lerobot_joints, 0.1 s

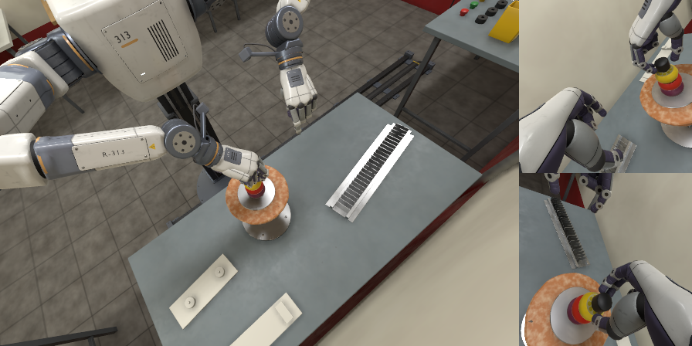R joints 106 26 -118 111 66 -37 50, 498 13 1082, 0 -1 -100, 64 77 -1, 33, tips 15 23 124, 24 71 125, 7 72 125, -9 40 64, -21 39 59. L joints -48 118 36 135 45 -39 71, 467 197 1126, 12 -6 -99, -91 39 -14, 39, tips 15 -10 124, 15 -83 125, 7 -44 74, -10 -41 66, -21 -39 60. Torso joints 831. Base. Camera 797 -67 1634, -45 17 -87, 58 80 -15
{"right_j1.pos": 105.7, "right_j2.pos": 26.2, "right_j3.pos": -118.1, "right_j4.pos": 111.4, "right_j5.pos": 65.9, "right_j6.pos": -37.1, "right_j7.pos": 50.2, "right_grip.pos": 34, "right_thumb_x.pos": 14.5, "right_thumb_y.pos": 23.0, "right_thumb_z.pos": 124.2, "right_index_x.pos": 23.5, "right_index_y.pos": 70.8, "right_index_z.pos": 125.0, "right_middle_x.pos": 6.5, "right_middle_y.pos": 71.5, "right_middle_z.pos": 124.9, "right_ring_x.pos": -9.4, "right_ring_y.pos": 40.3, "right_ring_z.pos": 64.1, "right_little_x.pos": -21.1, "right_little_y.pos": 39.3, "right_little_z.pos": 59.3, "left_j1.pos": -48.1, "left_j2.pos": 118.2, "left_j3.pos": 35.8, "left_j4.pos": 135.4, "left_j5.pos": 45.4, "left_j6.pos": -38.6, "left_j7.pos": 71.2, "left_grip.pos": 40, "left_thumb_x.pos": 15.1, "left_thumb_y.pos": -10.0, "left_thumb_z.pos": 124.4, "left_index_x.pos": 15.1, "left_index_y.pos": -83.3, "left_index_z.pos": 125.1, "left_middle_x.pos": 6.6, "left_middle_y.pos": -43.8, "left_middle_z.pos": 74.0, "left_ring_x.pos": -9.9, "left_ring_y.pos": -40.6, "left_ring_z.pos": 66.4, "left_little_x.pos": -21.5, "left_little_y.pos": -38.9, "left_little_z.pos": 59.7, "t1.pos": 831.3, "forward.pos": 0.0, "left.pos": 0.0, "turn_left.pos": 0.0}

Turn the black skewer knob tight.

{"right_j1.pos": 107.0, "right_j2.pos": 26.5, "right_j3.pos": -120.5, "right_j4.pos": 107.1, "right_j5.pos": 85.2, "right_j6.pos": -28.3, "right_j7.pos": 20.9, "right_grip.pos": 34, "right_thumb_x.pos": 14.7, "right_thumb_y.pos": 23.5, "right_thumb_z.pos": 124.2, "right_index_x.pos": 23.5, "right_index_y.pos": 71.2, "right_index_z.pos": 125.0, "right_middle_x.pos": 6.0, "right_middle_y.pos": 71.1, "right_middle_z.pos": 124.8, "right_ring_x.pos": -10.4, "right_ring_y.pos": 40.3, "right_ring_z.pos": 65.7, "right_little_x.pos": -20.8, "right_little_y.pos": 39.4, "right_little_z.pos": 59.5, "left_j1.pos": -48.2, "left_j2.pos": 118.3, "left_j3.pos": 35.8, "left_j4.pos": 135.4, "left_j5.pos": 45.3, "left_j6.pos": -38.7, "left_j7.pos": 71.3, "left_grip.pos": 40, "left_thumb_x.pos": 15.4, "left_thumb_y.pos": -9.9, "left_thumb_z.pos": 124.3, "left_index_x.pos": 14.9, "left_index_y.pos": -82.6, "left_index_z.pos": 125.5, "left_middle_x.pos": 6.6, "left_middle_y.pos": -43.9, "left_middle_z.pos": 73.6, "left_ring_x.pos": -9.9, "left_ring_y.pos": -40.7, "left_ring_z.pos": 65.9, "left_little_x.pos": -21.0, "left_little_y.pos": -39.0, "left_little_z.pos": 59.0, "t1.pos": 831.8, "forward.pos": 0.0, "left.pos": 0.0, "turn_left.pos": 0.0}
